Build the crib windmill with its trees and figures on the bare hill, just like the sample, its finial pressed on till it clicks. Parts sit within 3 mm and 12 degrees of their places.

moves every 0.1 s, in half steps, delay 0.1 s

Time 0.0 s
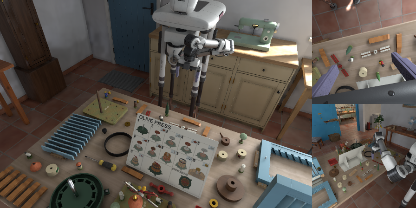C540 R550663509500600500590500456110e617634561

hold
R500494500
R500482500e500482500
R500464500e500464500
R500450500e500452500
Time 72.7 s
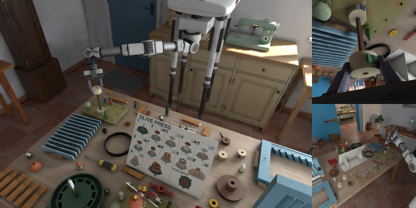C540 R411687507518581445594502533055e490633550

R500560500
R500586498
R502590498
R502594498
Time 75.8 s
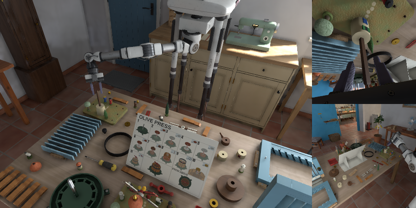C540 R411695508518583448594501534039e490637548

R522496432515494507500
R521502438512494505500
R527502437514494505500
R546502426519492508500
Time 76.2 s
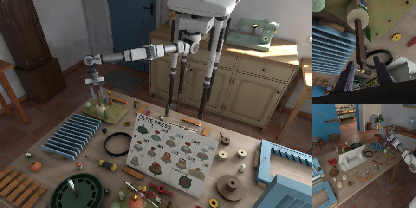C540 R415694495516589457592501538039e493639544

R567502416523490510500
R593500420527488512500
R605504437527488512500
R608520450523488512500
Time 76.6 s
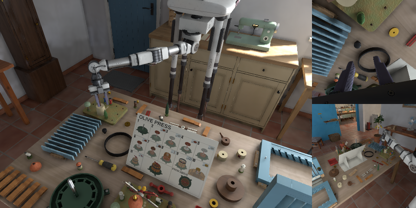C540 R430695479512596474589501545039e509636528

R597546465521490510500
R576580477517494509500
R551602486510496505500
R525596492506498501500
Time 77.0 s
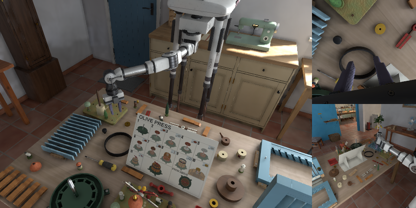C540 R448707472506599487587501550039e527641517

R510572497502498502500
R502538500
hold
hold
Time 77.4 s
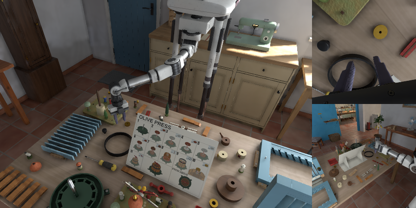C540 R451719472506599489586501551039e528647516

hold
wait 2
B503499500
B510497500
B521493500
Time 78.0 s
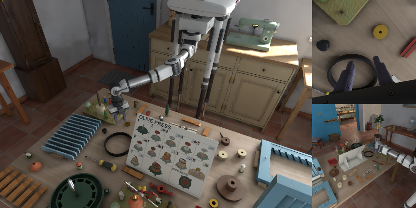C540 R450719471505599489586501551039e527646515

B533489500
B543486500
B552483500
B558481500
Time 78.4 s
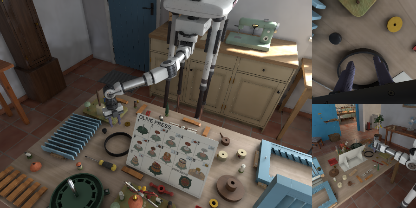C540 R440719461506599489586501551039e515646503

B564479500
B567478500
B568477500
B566478500
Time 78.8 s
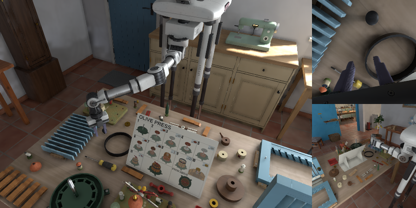C540 R420719441506599489586501551039e495646483

B563479500
B557481500
B550484500
B542487500
